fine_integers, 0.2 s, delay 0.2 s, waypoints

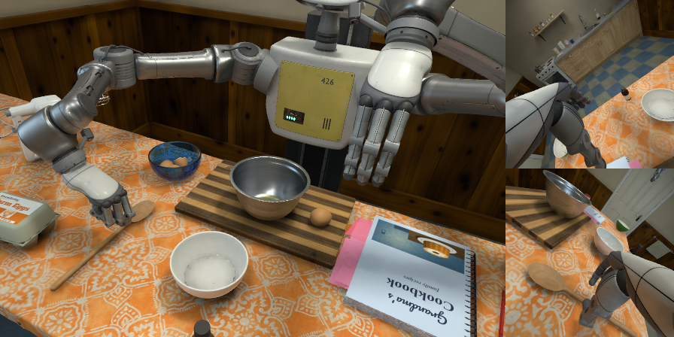R 678 -268 43, 0 2 -100, 0 100 2, 17, tips 16 26 122, 18 72 124, 7 47 80, -11 44 71. L 627 205 339, 0 0 -100, -100 0 0, 104, tips 9 10 133, 25 -112 135, 6 -113 135, -11 -113 131. Camera 1087 225 579, -77 -32 -55, -42 91 6
67810,-26797,4287,62,-31382,-333,1689,1571,2622,12189,1801,7198,12363,655,4664,8037,-1089,4357,7146,62666,20474,33941,22219,-22199,-35,10370,876,998,13307,2488,-11245,13485,650,-11257,13531,-1132,-11317,13131

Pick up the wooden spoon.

68078,-26722,2597,63,-31402,-322,832,1592,3051,12139,1824,6771,12277,655,4667,7936,-1028,4301,7164,62620,20484,33925,22214,-22210,-23,10370,876,998,13307,2488,-11245,13485,650,-11257,13531,-1132,-11317,13131
